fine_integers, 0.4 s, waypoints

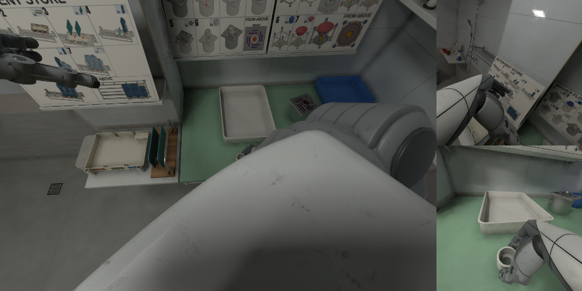R 268 -350 38, 42 22 -88, 41 -91 -3, 29, tips 13 18 134, 16 78 136, 7 47 80, -11 43 71. L 403 -19 635, 27 -76 -59, -94 -34 0, 104, tips 9 10 133, 25 -112 135, 7 -113 135, -11 -113 131. Base. Camera 99 -44 781, 35 -32 -88, -67 -74 0
26767,-35006,3787,-28642,-5985,-7158,2871,1314,1752,13418,1645,7751,13582,659,4735,8034,-1066,4327,7118,40299,-1942,63453,19714,-13843,10054,10370,877,987,13310,2492,-11248,13484,653,-11252,13532,-1135,-11324,13128,0,0,0

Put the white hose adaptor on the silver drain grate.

26767,-34987,3803,-28637,-5984,-7161,1204,1418,3282,13122,1842,6280,13175,659,4735,7635,-1066,4327,6818,40297,-1929,63452,19710,-13845,10065,10370,877,987,13311,2493,-11248,13484,653,-11251,13532,-1135,-11324,13128,2,4,3
